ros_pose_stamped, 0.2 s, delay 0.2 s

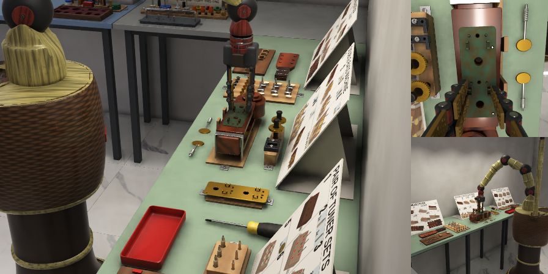R 593 -57 111, 0 0 -100, -91 41 0, 36. Camera 243 -1487 779, 15 87 -47, 98 -17 0
pose: {position: {x: 0.5930, y: -0.0569, z: 0.1108}, orientation: {x: -0.542, y: 0.840, z: 0.000, w: 0.001}}
gripper: {position: 0.0363}

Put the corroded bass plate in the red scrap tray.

pose: {position: {x: 0.5768, y: -0.0796, z: 0.1561}, orientation: {x: -0.543, y: 0.840, z: 0.000, w: 0.001}}
gripper: {position: 0.0244}
